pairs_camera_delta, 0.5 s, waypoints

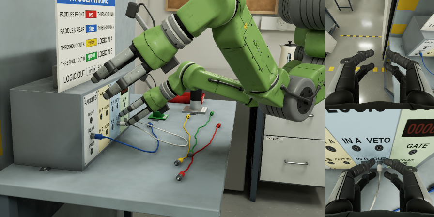R -116 27 1326, -81 51 29, 20 -23 95, 17, tips 18 -17 146, 18 17 146, -18 17 147, -18 -17 147. L -104 -47 765, -79 54 30, 21 -23 95, 26, tips 18 21 147, 18 -21 146, -18 -21 146, -18 21 147. Base. Camera 1300, 3 -97 -23

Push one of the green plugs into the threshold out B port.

R: position x=+35 y=-13 z=-15 rotation rx=+0.2 ry=-14.1 rz=-3.8 grip=+3 thumb thumb_x=+0 thumb_y=-3 thumb_z=+0 index index_x=+0 index_y=+3 index_z=+0 middle middle_x=+0 middle_y=+3 middle_z=+0 ring ring_x=+0 ring_y=-3 ring_z=+0 | L: position x=+1 y=+0 z=+0 grip=-1 thumb thumb_x=+0 thumb_y=+0 thumb_z=+0 index index_x=+0 index_y=+0 index_z=+0 middle middle_x=+0 middle_y=+0 middle_z=+0 ring ring_x=+0 ring_y=+0 ring_z=+0 | base forward=+0 left=+0 turn_left=+0.0
